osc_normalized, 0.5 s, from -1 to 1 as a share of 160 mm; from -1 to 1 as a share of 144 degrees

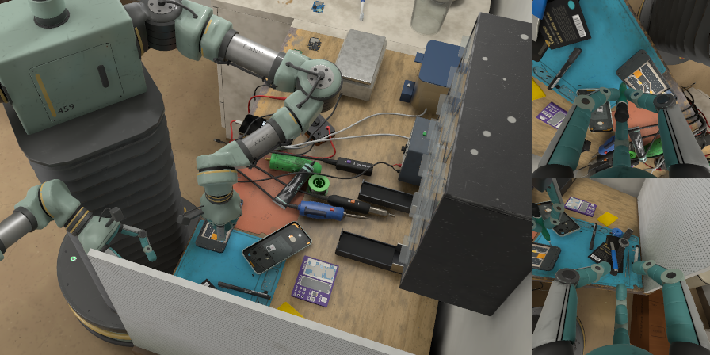R 411 -30 141, 71 50 -50, 49 -86 -15, 36, tips 0 -26 146, 23 13 147, -22 12 146. L 383 173 93, 0 0 -100, -85 -53 0, 6, tips 0 14 146, 10 -5 146, -8 -3 146. Base. Camera 1015 -79 1259, -50 29 -82, 48 87 1

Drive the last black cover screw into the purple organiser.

[0.000, 0.000, 0.000, 0.000, 0.000, 0.000, 0.50, 0.000, 0.000, 0.000, 0.000, 0.000, 0.000, 0.000, 0.000, 0.000, -0.002, 0.003, 0.026, 0.000, 0.000, 0.013, 0.76, 0.000, 0.049, 0.049, 0.062, -0.031, 0.074, -0.068, -0.025, 0.078, 0.000, 0.000, 0.000]
